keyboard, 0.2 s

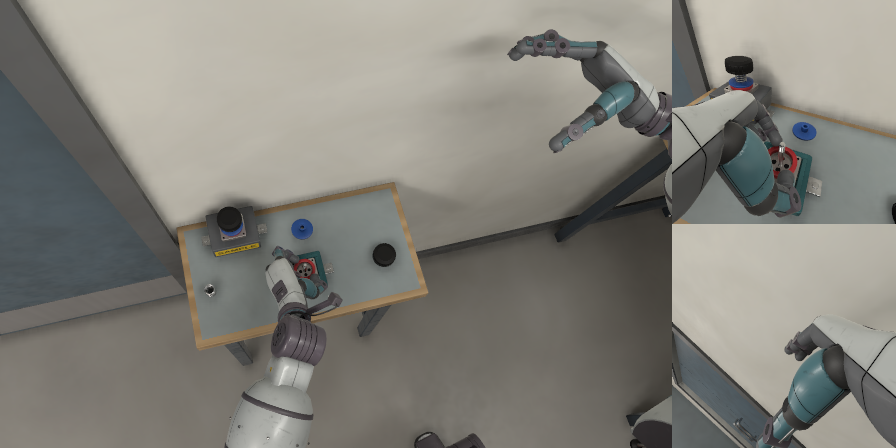R 334 675 443, -94 5 -33, -33 -23 91, 119, tips 21 -14 152, 30 130 154, 6 130 155. L 6 1248 341, 38 81 44, 74 1 -67, 24, tips 24 -27 134, 25 -88 136, 9 -55 84. Camera 1284, 6 94 34, 100 -6 0

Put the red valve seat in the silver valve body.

L> f5 w1 x15
